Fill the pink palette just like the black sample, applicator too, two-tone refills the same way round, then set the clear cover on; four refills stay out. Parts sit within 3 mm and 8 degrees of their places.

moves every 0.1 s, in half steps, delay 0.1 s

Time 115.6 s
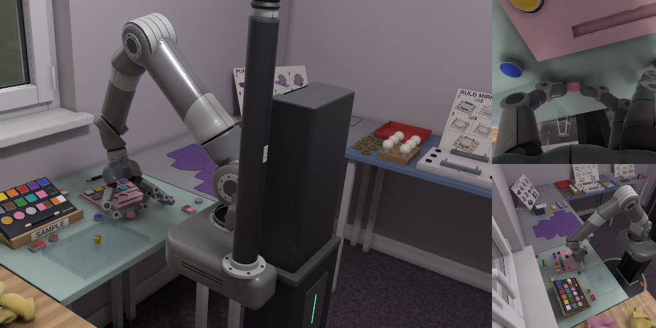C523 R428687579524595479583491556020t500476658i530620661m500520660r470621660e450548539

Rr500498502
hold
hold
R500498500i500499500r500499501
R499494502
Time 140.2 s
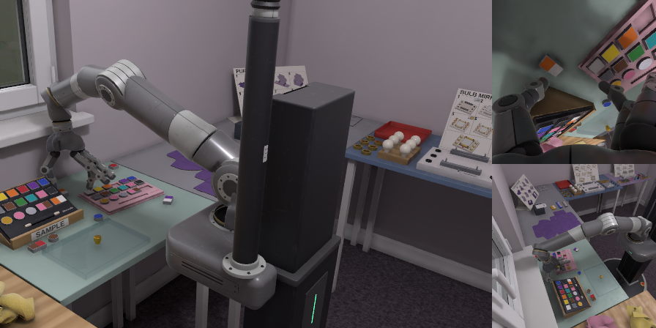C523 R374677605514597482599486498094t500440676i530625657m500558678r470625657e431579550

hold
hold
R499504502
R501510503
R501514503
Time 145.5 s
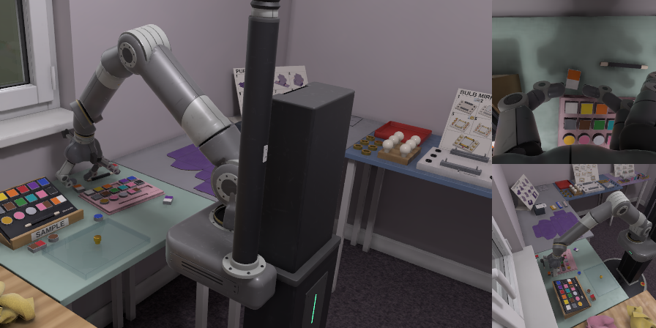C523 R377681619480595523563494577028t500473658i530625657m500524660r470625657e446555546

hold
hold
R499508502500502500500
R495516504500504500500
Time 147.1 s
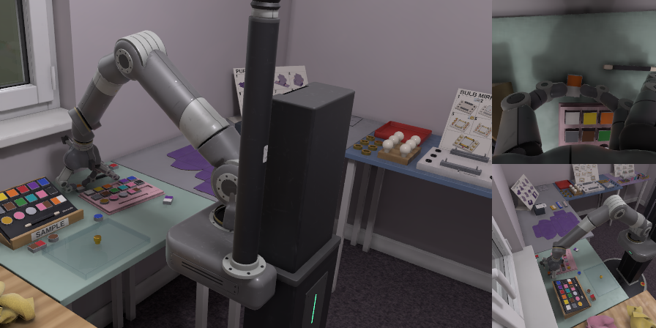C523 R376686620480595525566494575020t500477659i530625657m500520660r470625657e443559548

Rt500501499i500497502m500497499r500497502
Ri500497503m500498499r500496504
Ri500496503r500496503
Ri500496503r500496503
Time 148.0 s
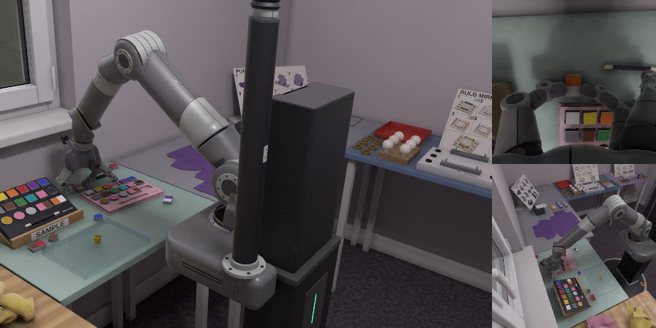C523 R376686620480595525566494575019t500476658i530618662m500519660r470618662e443559548

R511478497500498500500
R532476501500482500500
R556478509500466500500
R568482512500454500500
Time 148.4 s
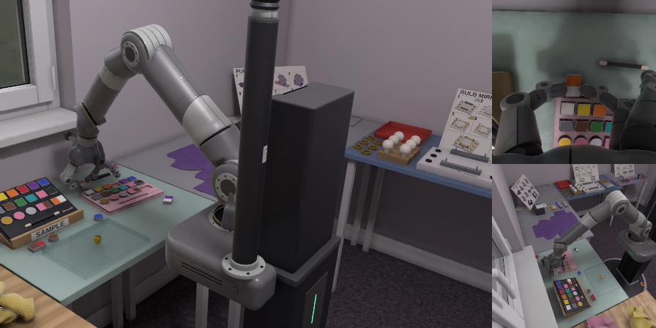C523 R381682620478595523558494581019t500476658i530618662m500519660r470618662e447555548

R565488513498446499500
R563494513498444499500
R564496514497442501500
R564494512497442501500
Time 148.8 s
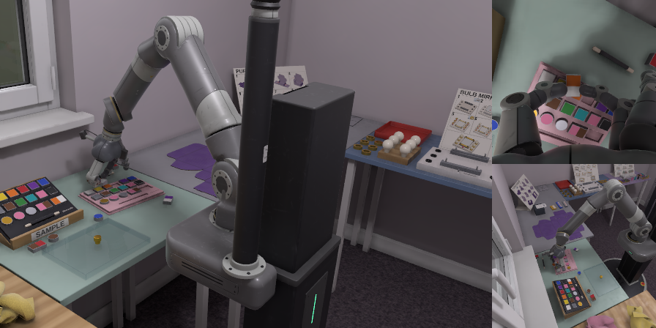C523 R395680623472595513522493597019t500477658i530618662m500519660r470618662e465549560

R564494514497440501500
R563498513497440501500
R564500514497440501500
R564500514497440501500
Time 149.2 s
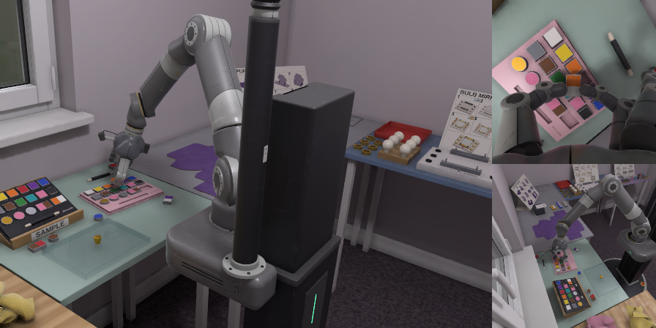C523 R409679625469595499476494597019t500477658i530618662m500519660r470618662e482549571

R567502514498440499500
R567504514498442499500
R563506513498448499500e545524533
R550508510498462499500e535520527
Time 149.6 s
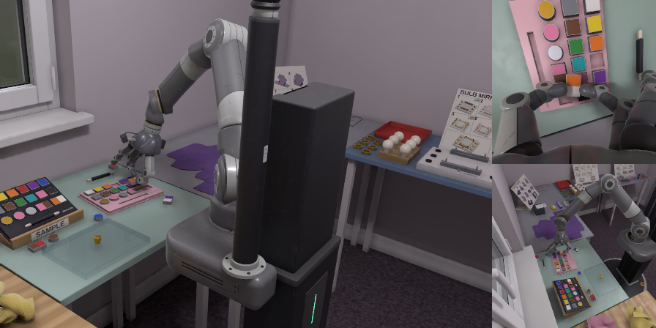C523 R423679628473595485436494577019t500477658i530618662m500519660r470618662e493552579

R535508508500478500500e519512514
R520506503500490500500e508506505
R507502500498498499500e501502503
hold
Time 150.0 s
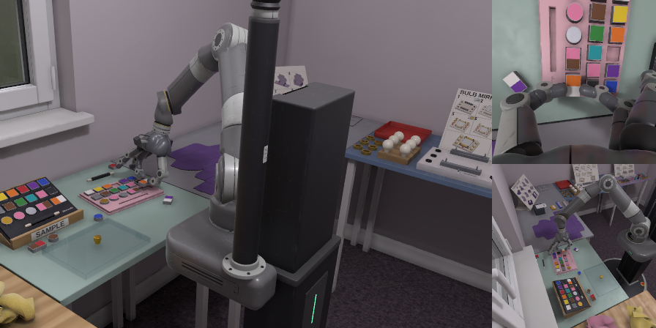C523 R430681629475595481425494566019t500477658i530618662m500519660r470618662e499555582

hold
R500506500
R500510500
R498512499
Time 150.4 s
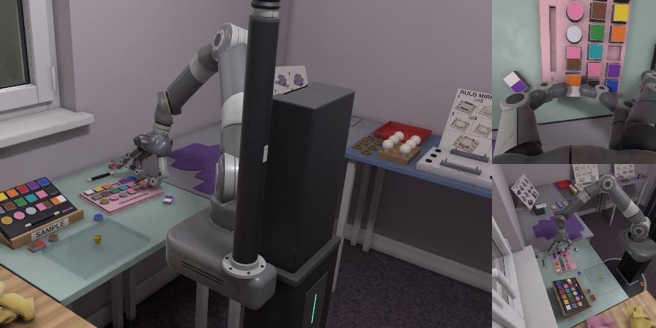C523 R430681629476595481425494566019t500477658i530618662m500519660r470618662e499555583

R498512499
R500512500
R500510500
R500508500
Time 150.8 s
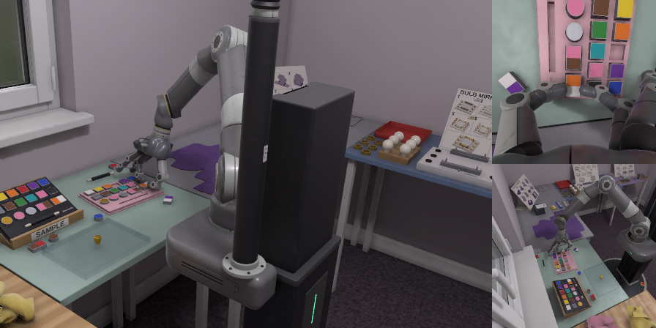C523 R430684629476595481426495566019t500477658i530618662m500519660r470618662e498557584

R500506500t500501499
R500504500t500501500m500499500
Rt500499500m500501500
Rt500497500m500502500
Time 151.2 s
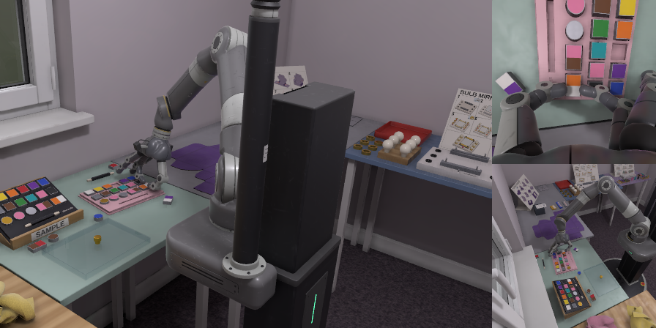C523 R430685629476595481426494566019t500477658i530618662m500519660r470618662e498558585

hold
Rt500499500i500503498m500503500r500503498
R500500500i500504497m500502500r500504497
Ri500505496r500505496
Rt500501500
hold
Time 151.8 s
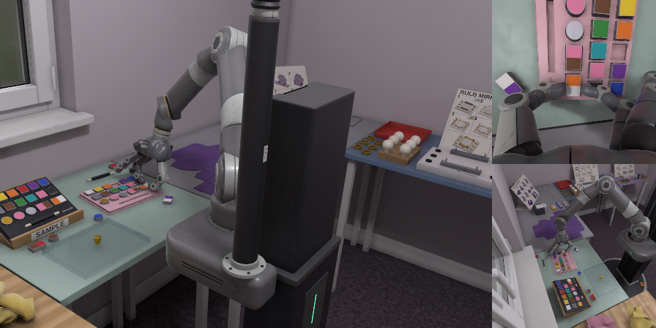C523 R430685629476595481426494566024t500475658i530623659m500522660r470623659e498558585

hold
R503488502i500501499r500501499
R503476507500502500500
R490476512503522499500
R476484516503542499500t500498500m500502500
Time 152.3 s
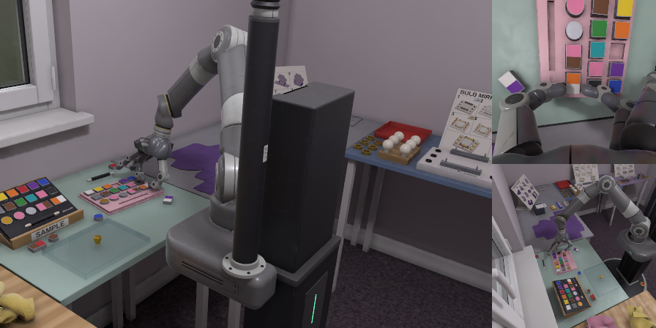C523 R430683629475595481426494567024t500475658i530624657m500522660r470624657e498556584

R472490515504556498500
R474494515504562498500
R474496512504564498500
R473496514502564497500
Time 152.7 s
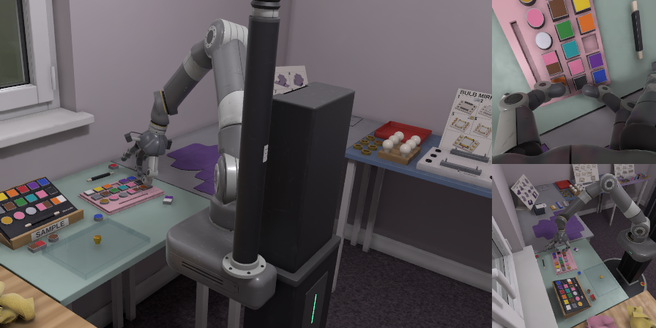C523 R425680633472596494457493590027t500474658i530625657m500524660r470624657e493552578

R473496514503564495500
R473498514503564495500
R473500514503564495500
R473500514503564495500
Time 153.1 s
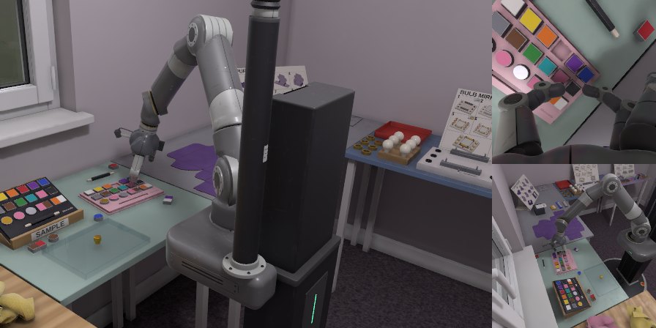C523 R419680637475597508506493600028t500473658i530625657m500524660r470624657e481549571

R470498514503564495500
R469498516500564496500
R467502519500564496500
R464504520500564493500
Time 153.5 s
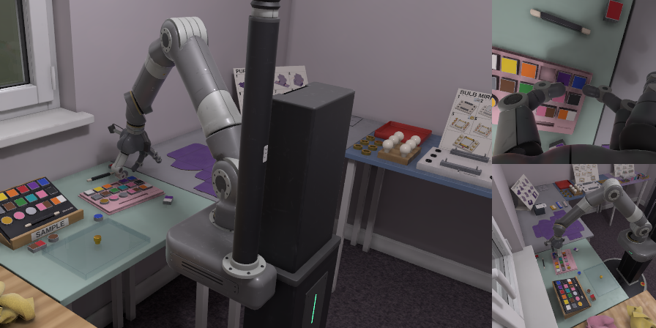C523 R413679640485597518552492585028t500473658i530625657m500524660r470624657e465551563

R461502521499564494500
R456504525499564494500e433556491
R452506531499560494500e437570503
R445508534499552497500
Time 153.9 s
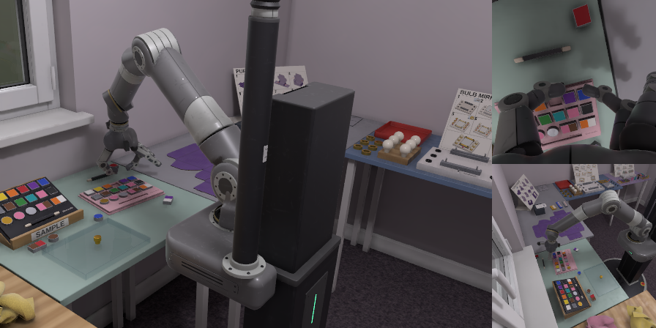C523 R404680645499598521586491550028t500473658i530625657m500524660r470624657e449561559

R454508525500532500500
R469504519500514500500
R486500510
hold
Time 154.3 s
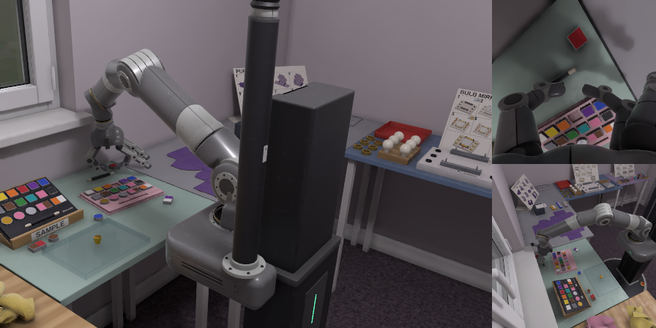C523 R395681651506598519596490525028t500473658i530625657m500524660r470624657e440574562

hold
hold
R500506500
R501510503
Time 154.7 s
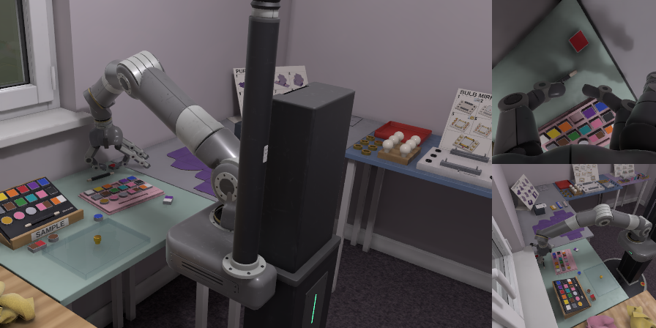C523 R395681651505598519596490525028t500473658i530625657m500524660r470624657e440575562

R501514503
R500516500
R501516498
R500512500
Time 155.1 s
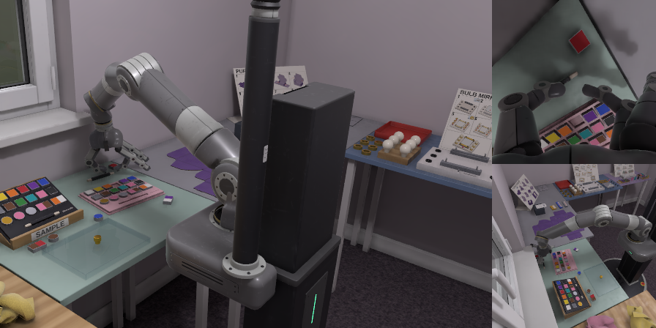C523 R395684652505598519596490525028t500473658i530625657m500524660r470624657e440576563

hold
R502502501
R505502503
R513502506
